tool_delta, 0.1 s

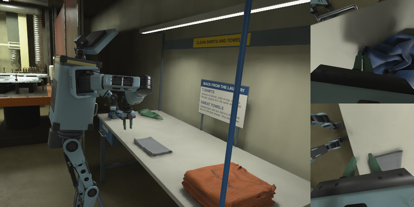R -178 505 1534, 5 100 4, 87 -6 50, 37. L -385 587 2068, 1 100 0, 0 0 100, 5. Base. Camera 1404, 1 20 98, 100 -6 0

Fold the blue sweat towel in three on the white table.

R500501500 L501502496500500500502
